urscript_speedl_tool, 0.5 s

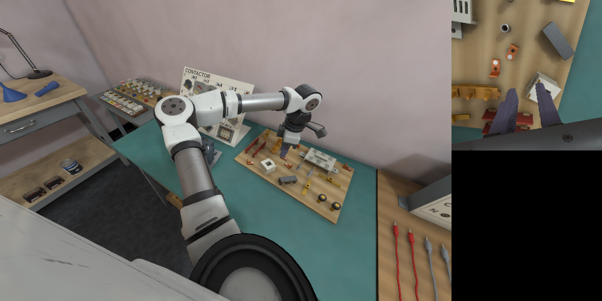R 229 440 406, -1 100 0, -33 -1 -94, 26. Base. Head 20 47. Camera 551, 0 73 68, 100 0 0

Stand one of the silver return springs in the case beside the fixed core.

speedl(in_tool([0.154, -0.024, 0.060, 0.00, 0.00, -0.06]), a=5)
rq_move(196)
set_base([0.000, 0.000, 0.000])
set_head([0.00, 0.00])
